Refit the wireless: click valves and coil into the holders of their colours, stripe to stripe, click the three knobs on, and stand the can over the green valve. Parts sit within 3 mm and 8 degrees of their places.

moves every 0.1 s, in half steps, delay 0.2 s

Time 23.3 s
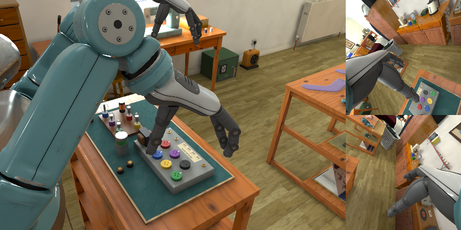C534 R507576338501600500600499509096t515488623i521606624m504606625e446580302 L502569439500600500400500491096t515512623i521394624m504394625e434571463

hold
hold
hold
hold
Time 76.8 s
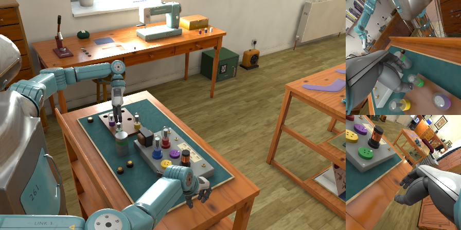C534 R525704418500600500576500565032t515523625i521570626m504570626e467644342 L440698534500600500481500598048t515485624i521421625m504421626e379646524

L502538499t500498500i500502500
L502542499
L500534500
L500522500
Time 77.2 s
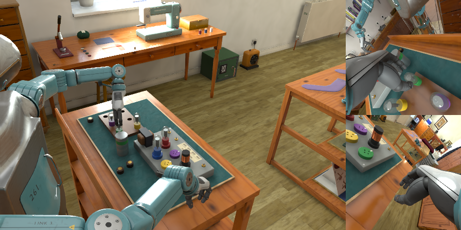C534 R525704418500600500576500565032t515523625i521570626m504570626e467644342 L440705534500600500481500598043t515482624i521424625m504423626e380649524

L500512500
hold
hold
hold
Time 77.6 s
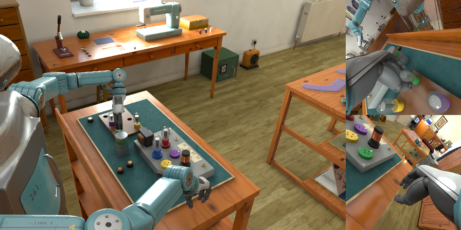C534 R525704418500600500576500565032t515523625i521570626m504570626e467644342 L440708534500600500481500598044t515483624i521424625m504423626e380650523

Le499510496
Le503534488
Le510552480
Le515556477
L500500500500500500500e521554475
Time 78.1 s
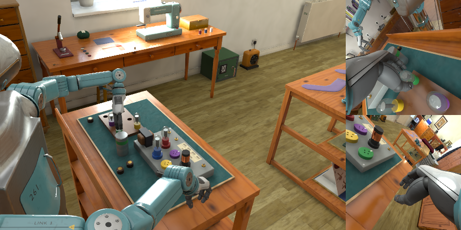C534 R525704418500600500576500565032t515523625i521570626m504570626e467644342 L440708534500600500481500598044t515483624i521424625m504423626e381656521

Le524552472
Le520536480
hold
hold
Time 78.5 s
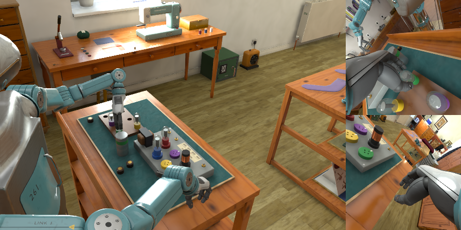C534 R525704418500600500576500565032t515523625i521570626m504570626e467644342 L440708534500600500481500598044t515483624i521424625m504423626e386667515

hold
Lt500496500i500505500m500506500
Lt500490500i500511500m500511500
Lt500489500i500512500m500513500
Lt500489500i500511500m500508500
